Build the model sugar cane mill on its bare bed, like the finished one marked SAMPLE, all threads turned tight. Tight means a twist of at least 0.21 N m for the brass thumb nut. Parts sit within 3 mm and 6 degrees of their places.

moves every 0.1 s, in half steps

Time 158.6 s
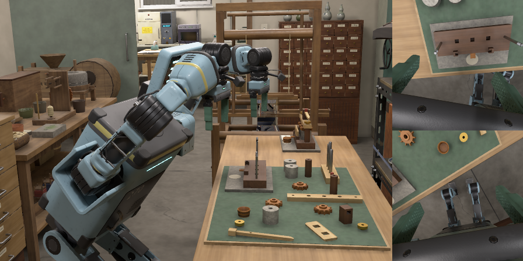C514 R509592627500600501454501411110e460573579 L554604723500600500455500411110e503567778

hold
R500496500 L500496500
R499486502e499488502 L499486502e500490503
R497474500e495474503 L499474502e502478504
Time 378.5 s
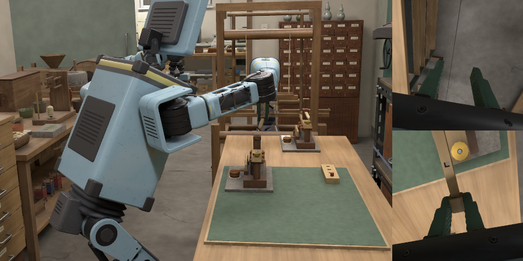C514 R560618755499600498402500520019e549570677 L472607814500600500402500520041e400569826

B504502533
B503501521
hold
hold
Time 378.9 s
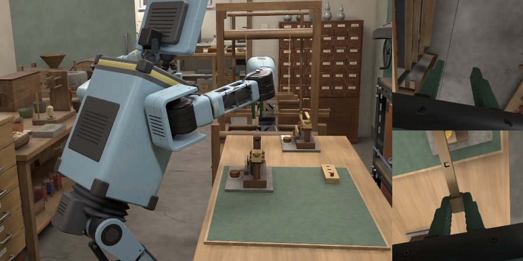C514 R557618762499600498401500515019e550570687 L466607817500600500401500514041e391569825

hold
hold
hold
hold
hold
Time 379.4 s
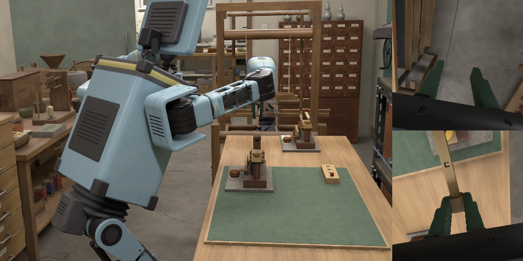C514 R557618762499600498401500515019e550570687 L466607817500600500401500515041e391569825

hold
R500522503
R500544506
R499550504500498500500
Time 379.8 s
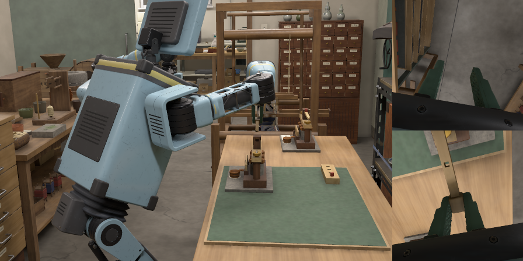C514 R557624763499600498401499515019e550573687 L466607817500600500401500515041e391569825

R499540502
R501524498500500500500
hold
R500500500
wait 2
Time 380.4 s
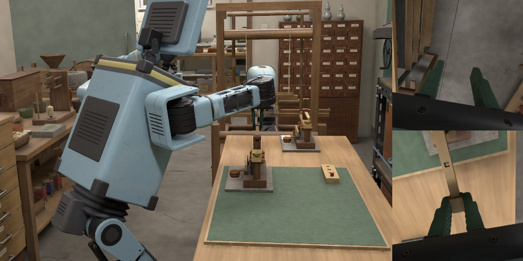C514 R557628763499600498401499515019e551576687 L466607817500600500401500515041e391569825

R498500493
R496502486
R496500480499500502500
R495500478
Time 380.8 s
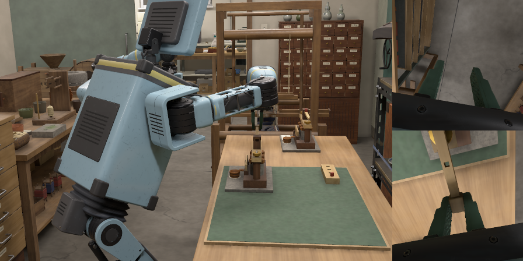C514 R557628760499600498401499515019e553576684 L466607817500600500401500515041e391569825

R497500476
R497500473
R496500462
R495500448
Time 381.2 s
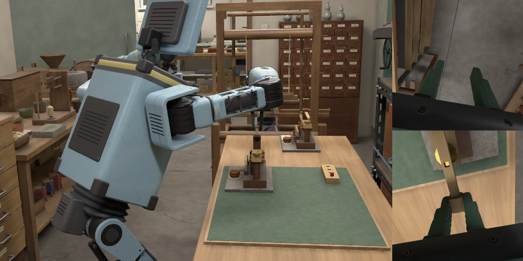C514 R556628752499600498401499515019e556575678 L466607817500600500401500515041e391569825

R491500437
R489500433
R491500431
R491498431
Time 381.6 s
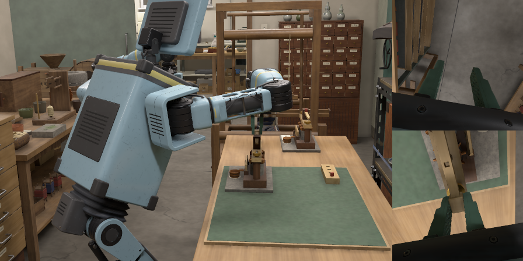C514 R554628737499600498401499515019e561575663 L466607817500600500401500515041e391569825

R491498431
R491500434
R491500440
R492500448
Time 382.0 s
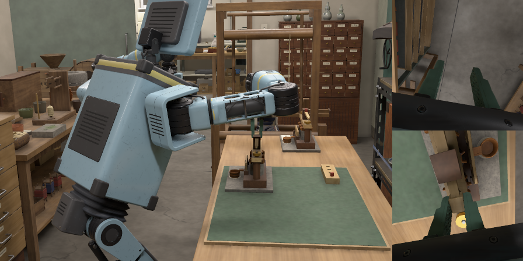C514 R552628723499600498401499515019e564576649 L466607817500600500401500515041e391569825

R494500464
R498500477
R499500489
hold
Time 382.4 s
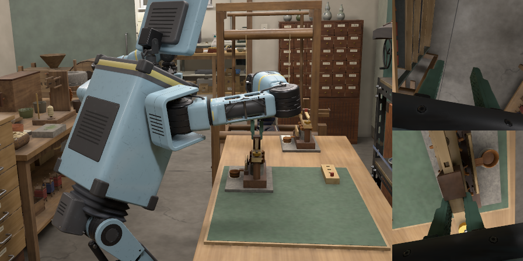C514 R551628719499600498401499515019e564576644 L466607817500600500401500515041e391569825

hold
hold
R500500500500500500510
R500500500500500500508
hold
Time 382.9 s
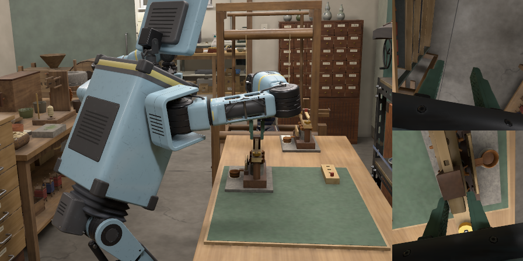C514 R551628719499600498401499515027e564576644 L466607817500600500401500515041e391569825

hold
R500486500e498486499
R500462500
R514450496
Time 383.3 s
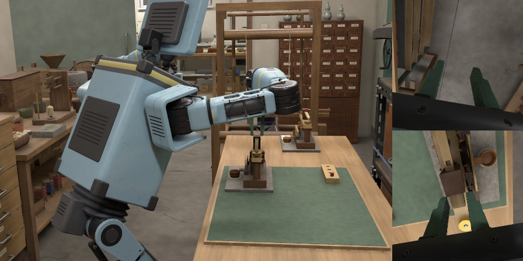C514 R551622719499600498401499515027e564573644 L466607817500600500401500515041e391570825

R543454487
R571480479500500500503
R586516474
R592540473501500498500
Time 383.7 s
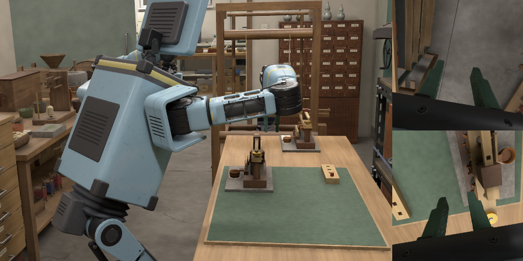C514 R567621714499600498401499515030e563573639 L466607817500600500401500515041e391570825

R592544473
R590544472
R592544473503500500500e500514487
R592544473503500500504
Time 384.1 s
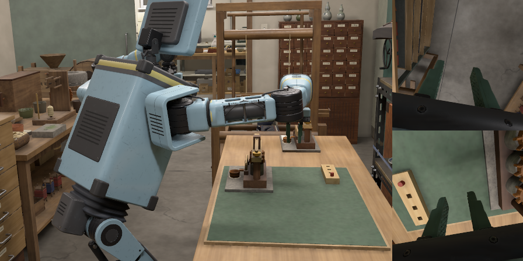C514 R588631708499600499401499515031e564578635 L466607817500600500401500515041e391569825

R592544473
R592546473
R593544475
R590546475501500498503
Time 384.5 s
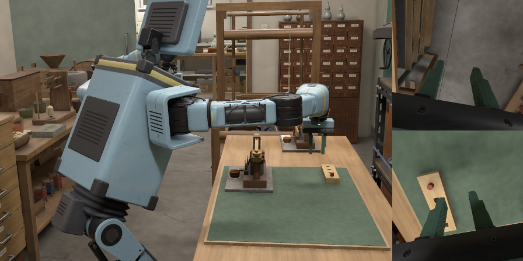C514 R608641702499600499401499515037e564583638 L466607817500600500401500515041e391569825

R585550475
R567550481
R536548492
R513536500
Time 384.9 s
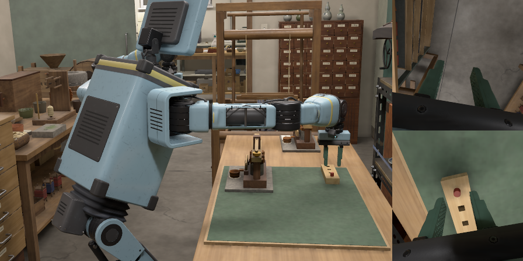C514 R619652698499600499401499515037e564588645 L466607817500600500401500515041e391569825

R503516503
R500502500501500498500
hold
R500500500
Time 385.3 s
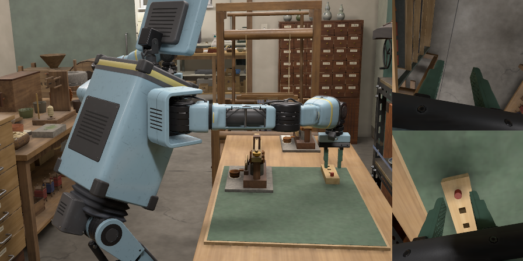C514 R620653698499600500401499515037e564589645 L466607817500600500401500515041e391569825

R500512503500498500500
R499532502500494500500
R500540500500494500500
R501534498
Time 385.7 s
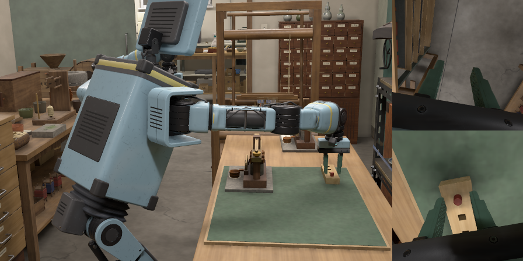C514 R620659698499600500401499511037e564592646 L466607817500600500401500515041e391569825

R500520500
R500508500
R500502500
hold
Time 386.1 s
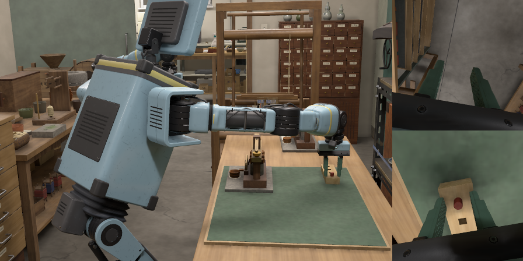C514 R620661698499600500401499511037e564593646 L466607817500600500401500515041e391569825

R500500500500500500463
hold
hold
hold
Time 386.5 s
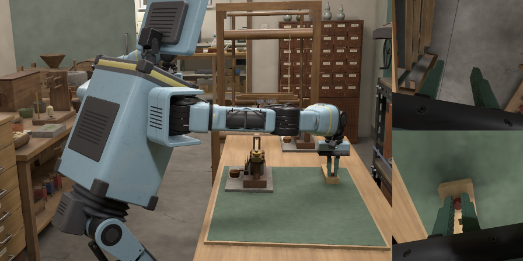C514 R620661698499600500401499511012e564593646 L466607817500600500401500515041e391569825

hold
hold
R500490500
R500474500
R492458501
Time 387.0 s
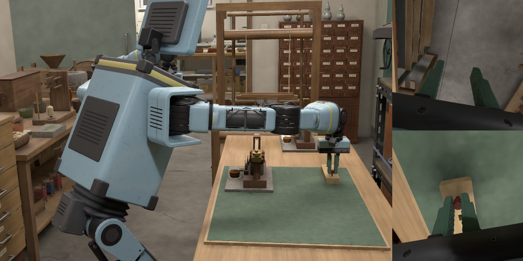C514 R619657698500600500401500511012e564592646 L466607817500600500401500515041e391569825

R479448500
R458444503
R432446505
R417448508
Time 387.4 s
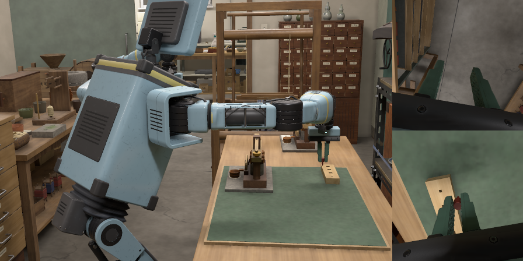C514 R608645699500600500401500511012e564587637 L466607817500600500401500515041e391569825

R414450508500502500500e495470456
R414450508
R413450507
R413450507500502503500
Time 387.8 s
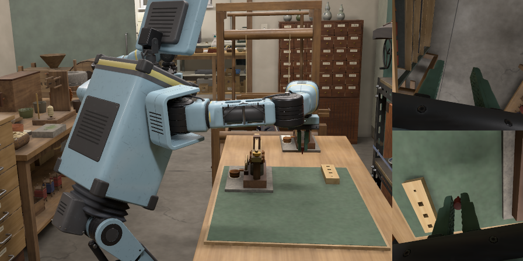C514 R589634701501600501401501512012e563581628 L466607817500600500401500515041e391569825

R414448508
R413448509
R413448509
R413448509
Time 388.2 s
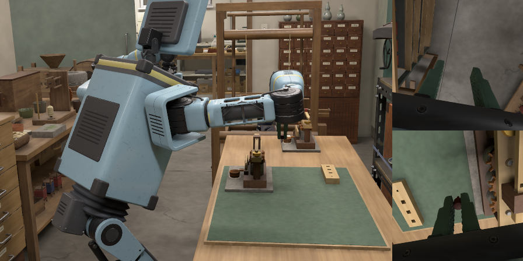C514 R570622703501600501401501513012e562577626 L466607817500600500401500515041e391569825

R413448509499502502500
R416456509e495468512
R417472508
R434494506
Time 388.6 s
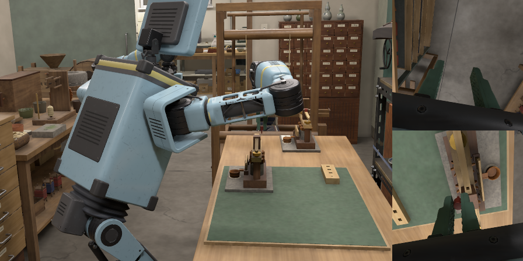C514 R552614704501600501401501514012e562571628 L466607817500600500401500515041e391570825

R465520504
R489530501
R500516500
hold
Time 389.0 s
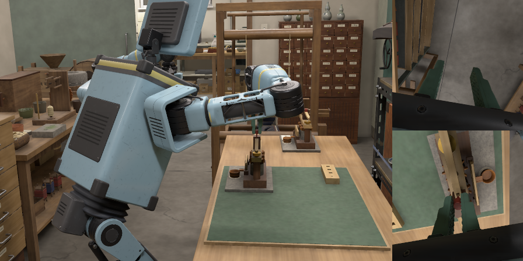C514 R549618705500600500401500514012e562572629 L466607817500600500401500515041e391570825

hold
hold
R500506500501502498500
R500514500
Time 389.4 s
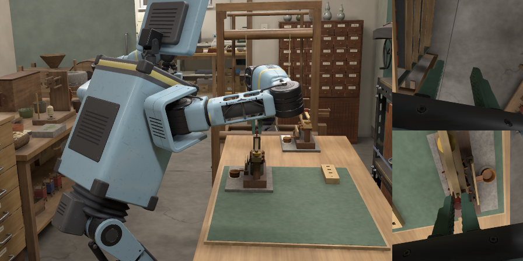C514 R549619705501600501401500515012e562572629 L466607817500600500401500515041e391570825

R500516500
R500516500
R500518500
R500520500
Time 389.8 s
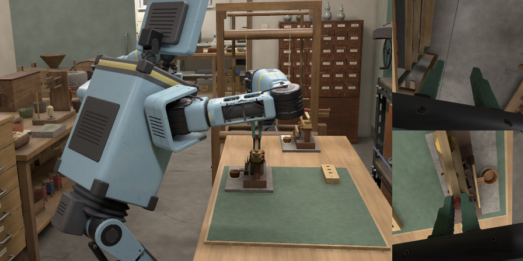C514 R549623705501600501401500515012e562574628 L466607817500600500401500515041e391570825

R500512500
hold
R500500500
hold
R500500500500500500510
R500500500500500500508
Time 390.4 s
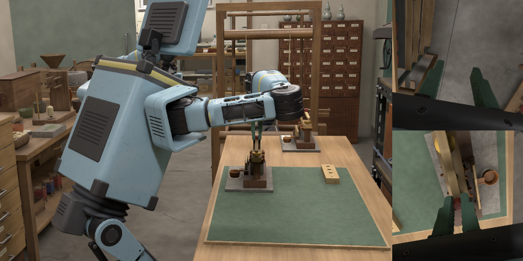C514 R549624705500600501401500515012e563575628 L466607817500600500401500515041e391570825

hold
hold
R501496498
R503478497
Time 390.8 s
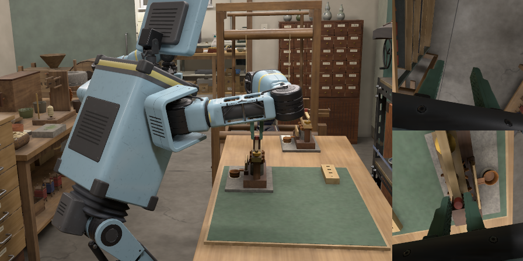C514 R549623705500600501401500515020e562575628 L466607817500600500401500515041e391570825

R507458492500500500513
R519448474
R536448452500500500524
R545450438
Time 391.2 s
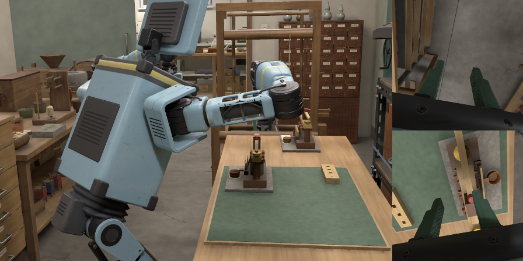C514 R555612697501600501401501515044e561572623 L466607817500600500401500515041e391570825

R546450437499500502513e482488445
R545450438
R545452438498500499510
R544456443
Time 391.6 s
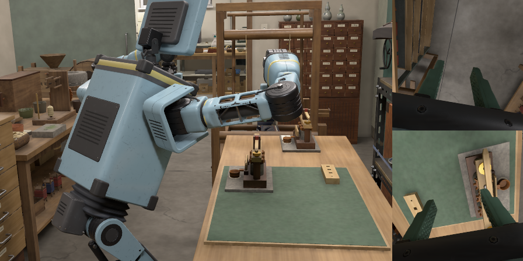C514 R565601683501600501401501515068e557570611 L466607817500600500401500515041e391569825

R539460449
R526472464500500500503
R514484481
R507492492
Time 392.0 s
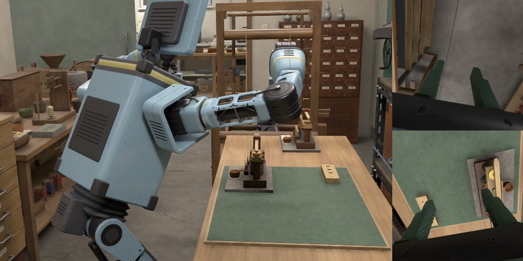C514 R570596677501600501401501515071e555570607 L466607817500600500401500515041e391569825

hold
hold
hold
hold
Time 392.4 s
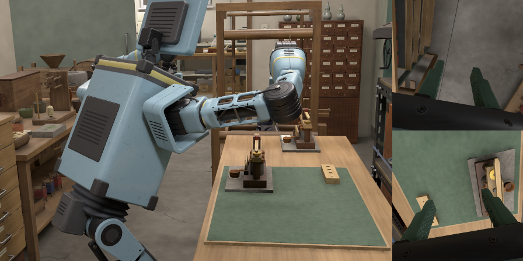C514 R570596677501600501401501515071e555570606 L466607817500600500401500515041e391569825

hold
hold
hold
hold
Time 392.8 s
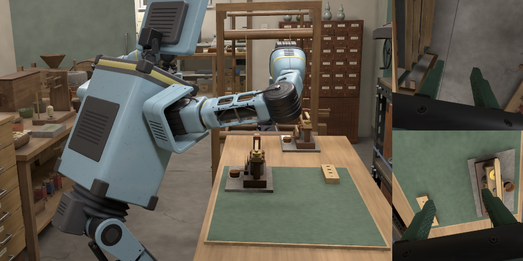C514 R570596677501600501401501515071e555570607 L466607817500600500401500515041e391569825

done
